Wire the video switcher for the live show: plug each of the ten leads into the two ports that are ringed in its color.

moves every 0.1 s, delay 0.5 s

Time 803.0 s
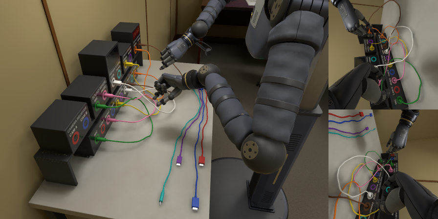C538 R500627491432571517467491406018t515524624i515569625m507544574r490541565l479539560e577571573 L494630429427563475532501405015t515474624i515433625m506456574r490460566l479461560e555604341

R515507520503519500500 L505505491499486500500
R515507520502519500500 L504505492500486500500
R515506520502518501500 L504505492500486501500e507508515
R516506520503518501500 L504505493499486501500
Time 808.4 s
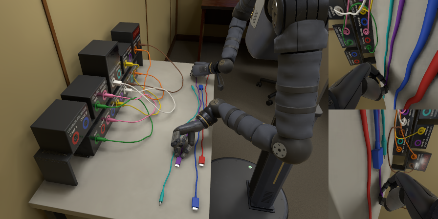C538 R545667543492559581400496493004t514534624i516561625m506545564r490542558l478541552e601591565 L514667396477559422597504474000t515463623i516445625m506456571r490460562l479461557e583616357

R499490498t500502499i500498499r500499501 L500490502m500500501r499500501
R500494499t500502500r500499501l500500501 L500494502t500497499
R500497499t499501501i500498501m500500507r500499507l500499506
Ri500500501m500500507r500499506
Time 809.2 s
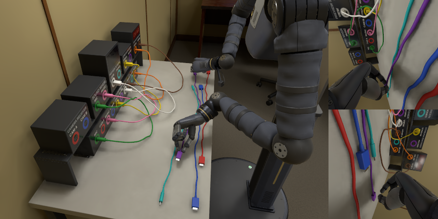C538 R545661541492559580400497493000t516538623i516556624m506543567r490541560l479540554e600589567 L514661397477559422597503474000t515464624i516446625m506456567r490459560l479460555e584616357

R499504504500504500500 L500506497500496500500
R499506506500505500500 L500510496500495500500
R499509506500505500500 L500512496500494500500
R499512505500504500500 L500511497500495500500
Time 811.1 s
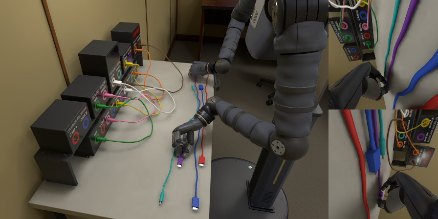C538 R544667544500559581400497502013t513527624i515566625m506544574r490540566l479539560e599593564 L515667395485559420599504484000t515464624i517447625m506456567r490459560l478460554e584618362

Rt506500501
Lt500497499i500502499m500500501r500500501l501501501
Lt500503500i499495500m500501503r500502503l501502503
Lt500508500i498489500m500500505r500501503l500501502
Rt506500500 Lt500509500i498488500m500499504l500500502
Li499492500m500499503r500500502l500500502
Rt507500500 Lm500500502r500500502
Lr500500502l501500502
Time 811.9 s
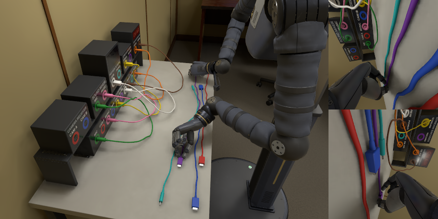C538 R544667544500558581400497502013t514527625i515566625m506544574r490540566l479539560e599593564 L515667395485559420599503484000t515464624i516446625m506456567r490458560l478460554e584618362

Lm500501501r500500502
Lm500501501
Ll500500501
Rt508500500
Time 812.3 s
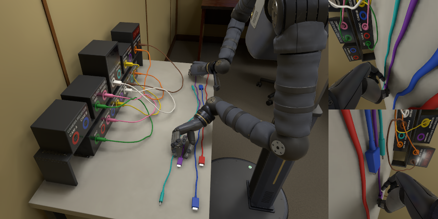C538 R544667544500558581400497502013t514527624i515566625m506544574r490540566l479539560e599593564 L515667395485559420599503484012t515472624i515435625m506455572r490459563l478461557e584618362

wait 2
R500502500499500498500 L501500498500504499500
R500502500499500496500 L501501496500509499500
R500501500 L502502495500511499500
L502501495500510498500
L501501497500506499500
hold
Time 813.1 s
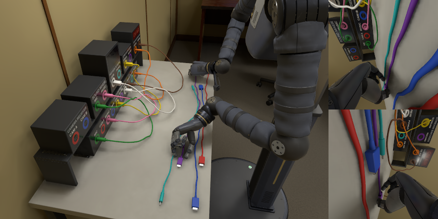C538 R544667544500558581400497502013t514527624i515566625m506544574r490540566l479539560e599593564 L515667395485559420599503484012t515473624i515434625m506457574r490459566l478461560e584618362

Lt502495499i501504499m500500498r500500499l501500499
Lt502494499i501506499m500500497r500500497l501500497
Rt504504500i500498501 Lm500500497
Rt501505500i500497501 Lt501496499m500500497r500500497l501500497
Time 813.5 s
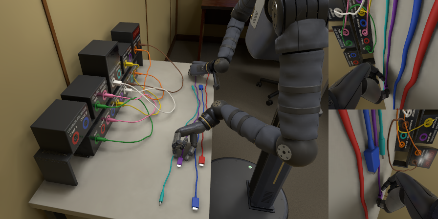C538 R544667544502559581400501502013t515527624i515566625m506544574r490540566l479539560e599592564 L515667393475559423595501469012t514473624i515434625m506457574r490459566l478461560e584615354

Rt500505500i500496500 Lt501496499i501504499m500500497r500500497
Rt500506500i501493500 Lm500500497l500500498
Rt500505500 Lt501497500m500500497r500500497l500500498
Rt500505500i501493500 L500501500m500500497l500499498
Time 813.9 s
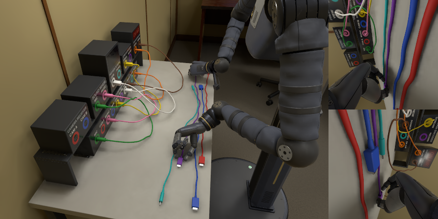C538 R544667544502559581400501502013t515527624i515566625m506544574r490540566l479539560e599592564 L515667393474559424595501469007t514469623i515438624m507457572r490459564l479461558e584614353

Rt501502500i501495499 Lm500500497r500499498
Rt501506498i502491497m500500499r500500499l500500499 Li501505499m500499498l500499499
R501502501500500499500t501508497i502489496m500500497r500500497l501500497 Lr500499499l500499499
Rt501509497i502488497 Lt501497499r500499499
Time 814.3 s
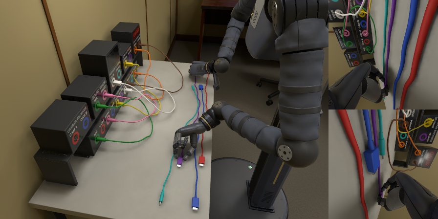C538 R544667544502559581400500502006t515532625i515563626m506543574r490540566l479539560e599592564 L515667393474559424595501469005t515468623i516438624m507456568r490460560l479461555e584614353

Ri502489497m500500497r500500497l501500497
Rm500500497r500500497
Rm500500497l500500498
Rm500500497r500500497l500500498
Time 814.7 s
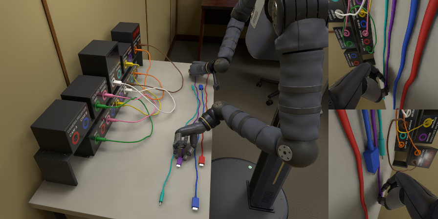C538 R544667544502559581400500502005t515533625i515561626m506544574r490540565l479539559e599592564 L515667393474559424595501469005t515468623i516439624m507456565r490459558l479459553e584614353

R501501500
R501500500m500500497r499501498l500501498 L500499500
R501498499 L500497501
R500494499 L500494501i500503500
R500490498t501506499i501492498r500502499l500501500 L501491502t500499500i499501500m500500501r500500501l500500501
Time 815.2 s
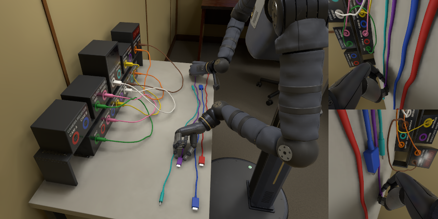C538 R544667544502559581400500502004t515534624i515561626m506544569r491540561l479539555e599592564 L515667393474559424595502469005t515468623i516439625m507455565r490458558l478459552e584614353

R499488497i501493498m500500501r500501501 L501488503i500502499m500500502l500501501
R499488497l500500501 L501487503t500498500i500503499r500500502l501501502
R499490498m500500502r500500502 L500491502m500501502
R500494499l501499501 L500494501
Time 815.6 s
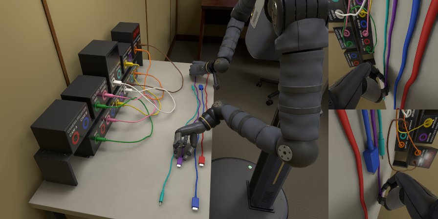C538 R544667544502559581400501502004t515533624i516561626m506544566r490541558l479540553e599592564 L515667394474559424595501469005t515468623i516439625m507455565r490458558l478459552e584614353

R500497499 L500497501
hold
hold
hold
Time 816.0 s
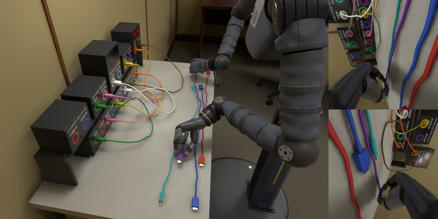C538 R544662543502559581400501502005t515532625i516560626m507544566r490542559l478541553e599591565 L515662395474559424595501469006t515468624i516439625m507456566r490458559l478460554e585614353

R499497500500498500500t501511497i501490497 L500496503500502500500t500494498i501506498
R499493500500496500500t501513496i501489496m500500498r500500498l500501499 L499491506500505500500t500492498i501508498m500499498r499500498l500499498
R497486500500494500500i501488496m500500497l500501498 L498482512500509500500
R496480499500491500500t502512496r500501497 L497475517500513499500m500500497r500499497
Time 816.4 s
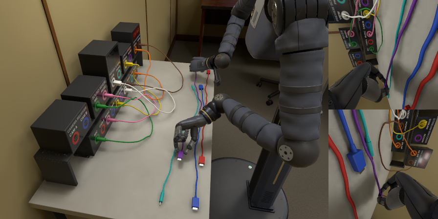C538 R544660543502559581400501502005t515532625i516560626m507544568r490542560l479540554e599590566 L515661395474559424595501469005t515468624i515439625m507457567r490458560l479460554e585614353

R494473499500487500500m500501498l500501498 L495468522500517499500m500499498r500499498l500499498e488496490
R492469498500484500500 L494465526500519500500t501493498i502508497m500499498e484496491
R489468497500483500500 L493464530500519500500e483499496
R487468496500483500500 L492466533500519499500e482501502
R486471495500484500500 L491472533500520499500
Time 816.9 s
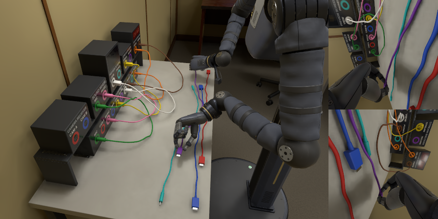C538 R544658543499559581400501498004t515533625i515560626m507544566r490542559l479541554e600588567 L515658397470559425593501464004t515467623i516439625m507456566r490458559l479459553e584613352

R485474495500484500500 L490477533500520500500t501490497i501510497r500499499
R484477494500483500500 L488481534500519500500t501493498i500506498
R484479493500483500500t501513496i502487496m500500499r500501499 L487482537500519499500t501493498i501506498
R486484494499486500500 L489486531500516499500t500504503i499495503m499502511r500503510l501503509
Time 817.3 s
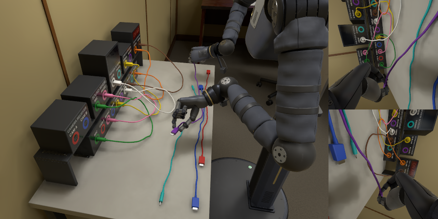C538 R539645542480559578403501475005t516533624i515560626m507545564r490543557l478542551e602576574 L512642410451559436579500439004t515467624i516440625m507455563r490457556l478458551e578612349

R492492497m500500499 L494493516t500503503
Rt501512497i502488497 L499499504501502500500t500501502i499497502
R500500499500500501500 Lt500497501i500502501
Ri502488496 Lt500495500
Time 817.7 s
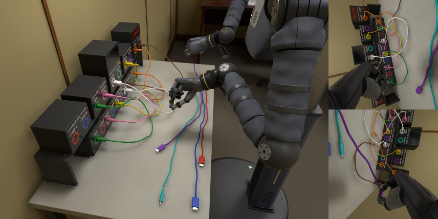C538 R532633539462559571412501452005t516533624i515560626m507545564r490543557l478542551e604564579 L507631425435559453558500419000t516460621i517448622m507455563r490457556l478458551e570613351

Ri502487496 L500500499i500504500
L500500500t500496499i500504499
R500500500 Lt501490496i502510496m500500499r500500499l500500498
L500502498t500494497i501506497
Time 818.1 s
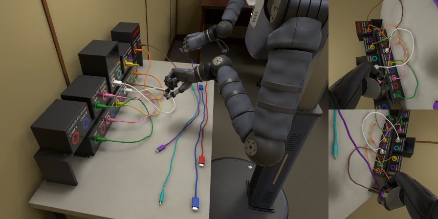C538 R528629537453559566419501442005t515534624i515560626m507545563r490543556l478542551e605559580 L504628434429560463546499411000t515462624i516443625m506457574r490460565l479461560e564614354

L499506495500499500500t500505499i500496499l500500499
L498512489500497500500t500514500i499488500m500500501r500500501l500500501
L498518484501495501500t500516501i499486501
L497525478501493502500
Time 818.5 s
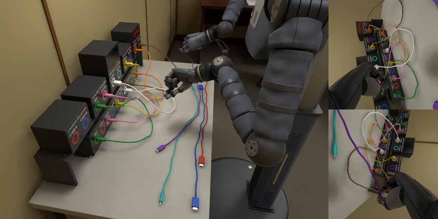C538 R528629537453559566419500441005t515533625i516560626m507545563r490543556l478542551e605559580 L504628434429560463546499411000t515459625i516446626m506457574r490460566l479461560e564614354

L496531472501492501500i499495500
L496533469501491501500
L495534469501491501500
L496531473500492501500e507495491
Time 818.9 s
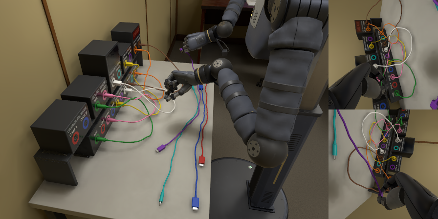C538 R528629537453559566419500442005t515533625i516560626m507545563r490543556l478542551e605559580 L503630431430560462548499412000t515463623i516443624m506457573r490460565l478461559e565613352

L497525478500493501500e504496494
L498518484500495501500
L499512489500497501500
L499506494
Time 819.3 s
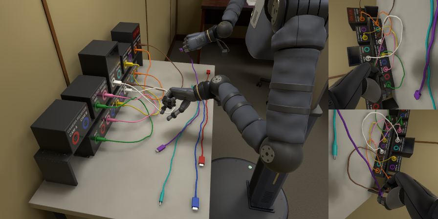C538 R528629537453559566419500442005t515533625i516560626m507545563r490543556l478542551e605559580 L502643420434560455558502418014t515474624i515432625m506457574r490460566l478461559e571610345

L500502498500499500500
L500500500
hold
Lt500498500
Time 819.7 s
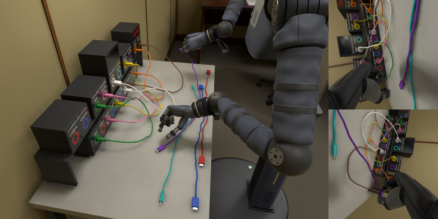C538 R528629537453559566419500442005t515533625i516560626m507545563r490543556l478542551e605559580 L500654410438559448566503425015t515475625i515432625m506457574r490460566l478461559e573608342

L500502500t500495499i500502500
L500505500t500499500i500499500
L500511500500501499500t500496499i500503499
L500517500500502499500t500501500i499500500
